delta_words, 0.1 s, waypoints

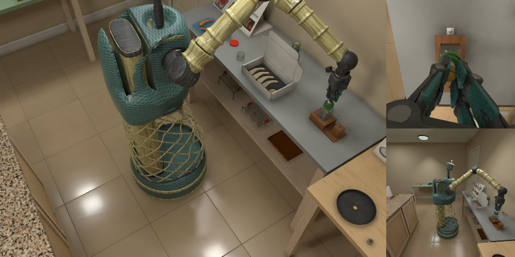R 647 1372 1208, 0 100 -1, 97 0 26, 12. Base. Camera 1569, -2 80 60, 100 2 0

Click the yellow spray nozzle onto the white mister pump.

R up 2 tipaway 0 close 12 B500500501
